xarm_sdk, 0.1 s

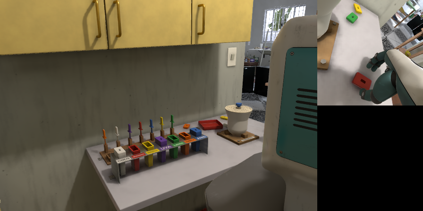R 396 -744 45, 1 -1 -100, 83 -56 2, 50, tips 15 14 124, 23 79 125, 6 79 125, -10 40 66, -21 39 60. Base. Camera -95 414 517, 75 -60 -28, -63 -77 -3
arm.set_servo_cartesian([396.2, -744.0, 44.6, 179.1, -0.1, 56.1])
arm.set_gripper_position(445)
arm.move_thumb(15.2, 14.1, 124.0)
arm.move_index(23.5, 79.3, 125.3)
arm.move_middle(6.4, 79.5, 125.4)
arm.move_ring(-9.8, 40.2, 66.2)
arm.move_little(-21.4, 39.0, 59.6)
base.move(0.0, 0.0, 0.0)

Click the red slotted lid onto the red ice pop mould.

arm.set_servo_cartesian([395.5, -745.3, 41.9, 179.0, -0.2, 55.8])
arm.set_gripper_position(449)
arm.move_thumb(15.3, 13.8, 124.0)
arm.move_index(23.7, 80.0, 125.3)
arm.move_middle(6.3, 79.9, 125.1)
arm.move_ring(-9.8, 40.5, 66.5)
arm.move_little(-20.6, 39.0, 59.2)
